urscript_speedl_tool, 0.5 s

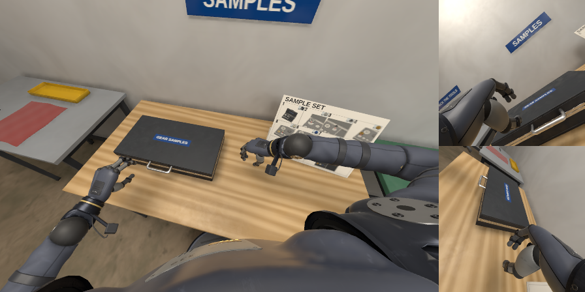R 127 528 303, -3 100 3, -76 -4 65, 31, tips 15 24 124, 24 69 125, 6 70 125, -10 41 66, -21 39 60. L -329 497 245, 18 66 73, -16 75 -64, 38, tips 15 -20 124, 24 -74 125, 6 -74 125, -10 -40 66, -21 -39 59. Base. Head -13 54. Camera 682, 0 81 58, 100 0 0

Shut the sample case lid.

halt
